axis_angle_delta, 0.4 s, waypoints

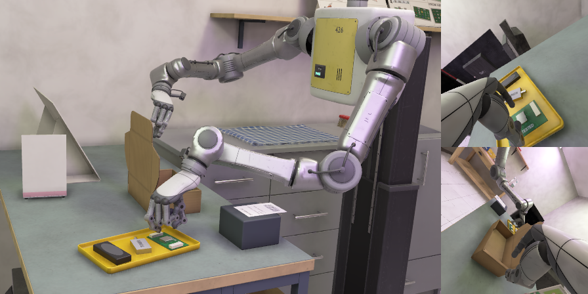R 583 -272 173, 32 19 -93, 4 97 22, 15, tips 15 29 134, 17 72 136, 7 47 80, -11 44 72. L 690 212 37, -1 0 -100, -94 -35 1, 18, tips 16 -27 122, 18 -74 124, 7 -47 80, -11 -44 71. Base. Camera 1051 1382 522, -38 -90 -22, -93 37 6

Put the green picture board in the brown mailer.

right position: 0.0 0.1 -0.1; rotation: -0.75 0.55 -0.36 0.9; thumb: 0.1 0.0 0.0; index: 0.0 0.0 0.0; middle: 0.0 0.0 0.0; ring: 0.0 0.0 0.0
left position: -0.1 -0.2 -3.0; rotation: -0.05 -0.70 0.71 1.0; gripper: 1.7; thumb: 0.0 0.0 0.0; index: 0.0 0.0 0.0; middle: 0.0 0.0 -0.1; ring: 0.0 0.0 0.0
base: 0.1 0.1 0.0
